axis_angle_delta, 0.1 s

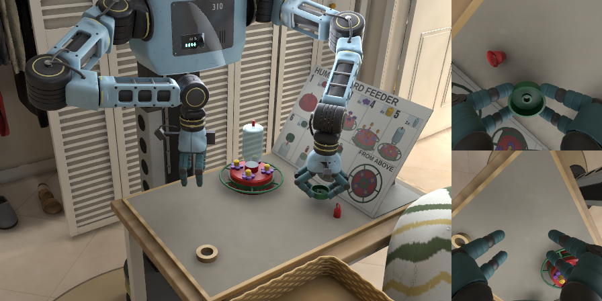R 340 -169 108, 0 0 -100, -81 58 0, 62, tips 19 -39 122, 19 39 122, -19 39 122, -19 -39 122. L 499 117 35, 0 0 -100, -64 -77 0, 32, tips 19 24 110, 19 -24 110, -19 -24 110, -19 24 110. Base. Camera 1225 -672 711, -73 50 -46, 55 83 1

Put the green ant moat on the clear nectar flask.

right position: 0.0 0.0 0.0; gripper: 6.2; thumb: 0.0 -0.1 0.0; index: 0.0 0.0 0.0; middle: 0.0 0.0 0.0; ring: 0.0 -0.1 0.0
left position: -2.5 -1.1 5.6; rotation: 0.01 0.08 1.00 1.3; gripper: 1.7; thumb: 0.0 -0.3 -0.2; index: 0.0 0.7 -0.3; middle: 0.0 0.6 -0.3; ring: 0.0 -0.6 -0.3
base: 0.0 0.0 0.0
